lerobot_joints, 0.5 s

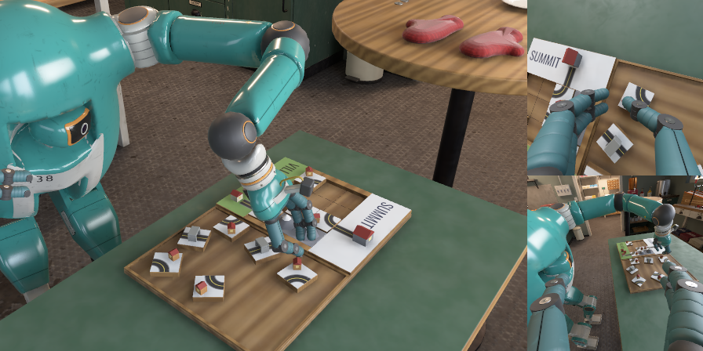R joints 55 56 18 120 128 -87 63, 384 -158 275, -10 94 -34, 99 9 -5, 126, tips 0 -75 146, 12 74 147, -12 74 147. L joints 113 58 -80 96 -112 95 -3, 608 224 71, 29 37 -88, 45 -87 -22, 18, tips 0 19 145, 12 -16 146, -12 -17 146. Torso joints 365. Base. Camera 1112 -282 679, -64 53 -55, 64 77 1
{"right_j1.pos": 54.7, "right_j2.pos": 55.9, "right_j3.pos": 17.7, "right_j4.pos": 119.5, "right_j5.pos": 127.6, "right_j6.pos": -87.0, "right_j7.pos": 62.8, "right_grip.pos": 100, "right_thumb_x.pos": 0.0, "right_thumb_y.pos": -74.9, "right_thumb_z.pos": 145.6, "right_index_x.pos": 11.5, "right_index_y.pos": 73.6, "right_index_z.pos": 146.7, "right_middle_x.pos": -11.5, "right_middle_y.pos": 73.6, "right_middle_z.pos": 146.7, "left_j1.pos": 112.6, "left_j2.pos": 58.5, "left_j3.pos": -80.4, "left_j4.pos": 96.3, "left_j5.pos": -111.5, "left_j6.pos": 95.3, "left_j7.pos": -2.8, "left_grip.pos": 14, "left_thumb_x.pos": 0.0, "left_thumb_y.pos": 18.6, "left_thumb_z.pos": 145.2, "left_index_x.pos": 11.5, "left_index_y.pos": -16.5, "left_index_z.pos": 146.1, "left_middle_x.pos": -11.5, "left_middle_y.pos": -17.0, "left_middle_z.pos": 146.3, "t1.pos": 365.1, "forward.pos": 0.0, "left.pos": 0.0, "turn_left.pos": 0.0}

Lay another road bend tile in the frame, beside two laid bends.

{"right_j1.pos": 54.6, "right_j2.pos": 55.8, "right_j3.pos": 17.7, "right_j4.pos": 119.5, "right_j5.pos": 127.6, "right_j6.pos": -87.1, "right_j7.pos": 62.8, "right_grip.pos": 100, "right_thumb_x.pos": 0.0, "right_thumb_y.pos": -74.9, "right_thumb_z.pos": 145.6, "right_index_x.pos": 11.5, "right_index_y.pos": 73.6, "right_index_z.pos": 146.8, "right_middle_x.pos": -11.5, "right_middle_y.pos": 73.6, "right_middle_z.pos": 146.8, "left_j1.pos": 112.1, "left_j2.pos": 56.2, "left_j3.pos": -80.3, "left_j4.pos": 93.6, "left_j5.pos": -112.5, "left_j6.pos": 94.1, "left_j7.pos": -3.5, "left_grip.pos": 15, "left_thumb_x.pos": 0.0, "left_thumb_y.pos": 18.7, "left_thumb_z.pos": 145.2, "left_index_x.pos": 11.5, "left_index_y.pos": -16.9, "left_index_z.pos": 146.2, "left_middle_x.pos": -11.5, "left_middle_y.pos": -17.1, "left_middle_z.pos": 146.3, "t1.pos": 365.3, "forward.pos": -0.1, "left.pos": 0.1, "turn_left.pos": 0.0}
